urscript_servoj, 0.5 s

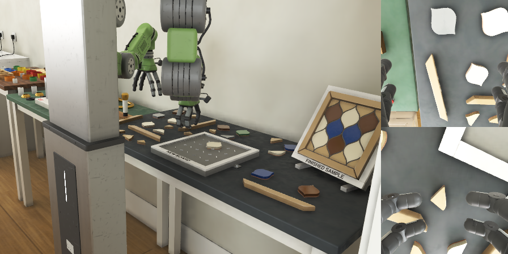R joints -45 -6 67 41 134 128 -26, 402 122 37, 0 -1 -100, -90 -43 0, 48, tips 19 -32 130, 18 32 131, -18 31 131, -18 -31 131. L joints 34 -21 87 51 112 158 168, 412 419 136, 0 0 -100, 0 -100 0, 126, tips 18 74 147, 18 -74 147, -18 -74 147, -18 74 147. Torso joints 744. Base. Camera -559 -920 463, 65 70 -29, 74 -68 3
servoj([-0.7837, -0.1074, 1.1629, 0.7235, 2.3433, 2.2309, -0.4548]) # right
rq_move(158) # right
set_thumb([0.019, -0.032, 0.130]) # right
set_index([0.018, 0.032, 0.131]) # right
set_middle([-0.018, 0.031, 0.131]) # right
set_ring([-0.018, -0.031, 0.131]) # right
servoj([0.5867, -0.3734, 1.5101, 0.8936, 1.9463, 2.7513, 2.9304]) # left
rq_move(0) # left
set_thumb([0.018, 0.074, 0.147]) # left
set_index([0.018, -0.074, 0.147]) # left
set_middle([-0.018, -0.074, 0.147]) # left
set_ring([-0.018, 0.074, 0.147]) # left
set_torso([0.744])
set_base([0.000, 0.000, 0.0000])

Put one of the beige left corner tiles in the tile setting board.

servoj([-0.7846, -0.1032, 1.1546, 0.7277, 2.3532, 2.2169, -0.4560]) # right
rq_move(170) # right
set_thumb([0.019, -0.027, 0.131]) # right
set_index([0.018, 0.027, 0.131]) # right
set_middle([-0.018, 0.025, 0.131]) # right
set_ring([-0.018, -0.025, 0.131]) # right
servoj([0.5872, -0.3717, 1.5096, 0.8916, 1.9467, 2.7517, 2.9299]) # left
